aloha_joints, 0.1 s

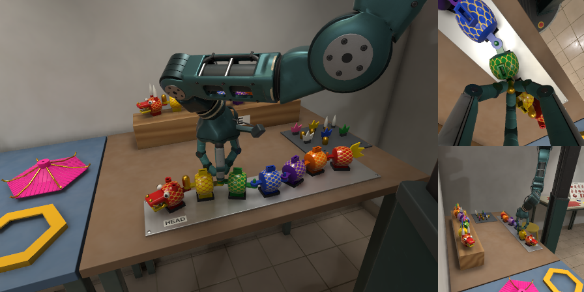R joints -77 17 71 -35 -107 -64, 220 336 852, -1 1 -100, -71 70 1, 11, tips 0 -14 150, 12 7 151, -11 6 151. Torso joints 811. Base. Camera -263 226 1187, 86 19 -47, 19 -98 -5
[-1.336, 0.298, 1.231, -0.603, -1.867, -1.111, 0.07, 0.000, -0.014, 0.150, 0.012, 0.007, 0.151, -0.011, 0.006, 0.151, 0.811, 0.000, 0.000, 0.000]

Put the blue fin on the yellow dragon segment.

[-1.334, 0.296, 1.226, -0.604, -1.861, -1.110, 0.00, 0.000, -0.007, 0.147, 0.003, 0.002, 0.145, -0.001, 0.001, 0.145, 0.812, 0.000, 0.000, 0.000]
